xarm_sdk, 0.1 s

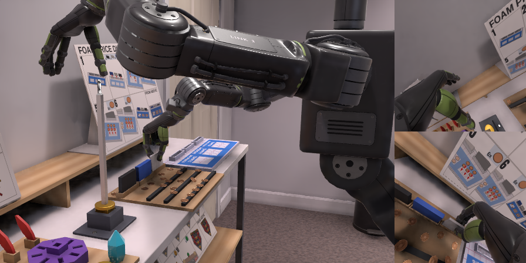R 519 -111 53, -1 0 -100, 100 -3 -1, 2, tips 15 39 125, 24 56 126, 6 56 125, -10 40 59, -21 40 54. L 563 191 324, 0 0 -100, -100 0 0, 96, tips 15 12 123, 21 -106 124, 4 -106 125, -13 -107 122, -28 -104 102. Base. Camera 45 958 395, 30 -93 -22, -95 -31 1
right.set_servo_cartesian([519.1, -111.4, 53.2, -179.3, 0.0, 88.4])
right.set_gripper_position(17)
right.move_thumb(15.2, 39.3, 124.6)
right.move_index(24.2, 56.0, 125.5)
right.move_middle(6.4, 56.4, 125.2)
right.move_ring(-9.9, 39.6, 59.3)
right.move_little(-21.4, 39.6, 53.5)
left.set_servo_cartesian([562.9, 190.8, 324.2, 179.9, 0.0, -89.9])
left.set_gripper_position(850)
left.move_thumb(15.0, 12.0, 123.1)
left.move_index(21.1, -105.6, 124.2)
left.move_middle(4.0, -106.2, 125.3)
left.move_ring(-12.6, -106.9, 121.5)
left.move_little(-28.2, -104.4, 102.2)
base.move(0.0, 0.0, 0.0)

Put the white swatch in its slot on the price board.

right.set_servo_cartesian([519.4, -112.5, 73.1, -179.3, 0.0, 88.4])
right.set_gripper_position(0)
right.move_thumb(16.0, 48.3, 121.6)
right.move_index(23.3, 52.0, 123.8)
right.move_middle(6.1, 52.4, 123.4)
right.move_ring(-10.0, 39.8, 58.9)
right.move_little(-21.3, 40.6, 52.7)
base.move(-0.1, 0.2, 0.0)
